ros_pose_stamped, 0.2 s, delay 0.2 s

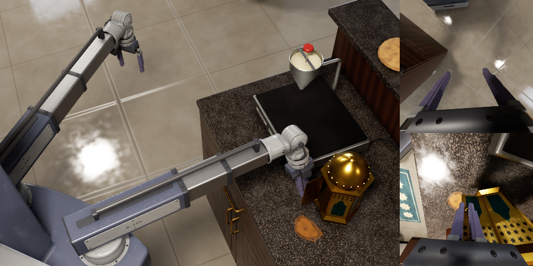R 503 -632 1012, -11 -27 -96, 82 -57 7, 10. L 793 169 1002, 0 0 -100, 0 100 0, 80. Camera -365 -735 2481, 52 28 -81, 41 -91 -5
right_pose: {position: {x: 0.5026, y: -0.6316, z: 1.0125}, orientation: {x: 0.880, y: 0.451, z: -0.113, w: 0.098}}
right_gripper: {position: 0.0096}
left_pose: {position: {x: 0.7930, y: 0.1695, z: 1.0021}, orientation: {x: 0.000, y: -1.000, z: -0.001, w: 0.001}}
left_gripper: {position: 0.0800}

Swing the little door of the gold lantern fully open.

right_pose: {position: {x: 0.5195, y: -0.6229, z: 1.0123}, orientation: {x: 0.942, y: 0.299, z: -0.124, w: 0.088}}
right_gripper: {position: 0.0000}
left_pose: {position: {x: 0.7930, y: 0.1691, z: 1.0022}, orientation: {x: 0.000, y: -1.000, z: 0.000, w: 0.000}}
